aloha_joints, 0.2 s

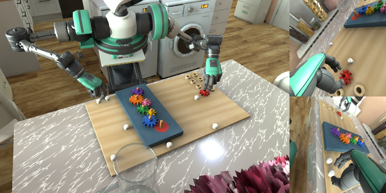R joints 82 89 -70 136 101 -53 -23, 398 -194 826, 0 0 -100, 42 91 0, 28, tips 15 25 124, 24 68 125, 6 69 125, -10 40 66, -22 39 59. L joints 11 56 22 124 67 -83 0, 478 349 838, 0 0 -100, -94 33 0, 27, tips 15 -26 124, 24 -68 125, 6 -68 125, -9 -40 66, -21 -39 59. Torso joints 135. Base. Camera 1172 -166 1447, -74 20 -65, 27 96 0
[0.184, 0.973, 0.381, 2.165, 1.166, -1.442, -0.003, 0.29, 0.015, -0.026, 0.124, 0.024, -0.068, 0.125, 0.006, -0.068, 0.125, -0.009, -0.040, 0.066, -0.021, -0.039, 0.059, 1.437, 1.558, -1.215, 2.374, 1.764, -0.931, -0.401, 0.29, 0.015, 0.025, 0.124, 0.024, 0.068, 0.125, 0.006, 0.069, 0.125, -0.010, 0.040, 0.066, -0.022, 0.039, 0.059, 0.135, 0.000, 0.000, 0.000]

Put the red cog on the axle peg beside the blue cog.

[0.175, 0.967, 0.376, 2.163, 1.156, -1.433, -0.007, 0.29, 0.015, -0.026, 0.124, 0.024, -0.068, 0.125, 0.006, -0.069, 0.125, -0.010, -0.039, 0.065, -0.021, -0.039, 0.059, 1.437, 1.558, -1.215, 2.373, 1.764, -0.931, -0.401, 0.30, 0.015, 0.025, 0.124, 0.024, 0.068, 0.125, 0.006, 0.069, 0.125, -0.010, 0.040, 0.066, -0.021, 0.040, 0.059, 0.135, 0.000, 0.000, 0.000]
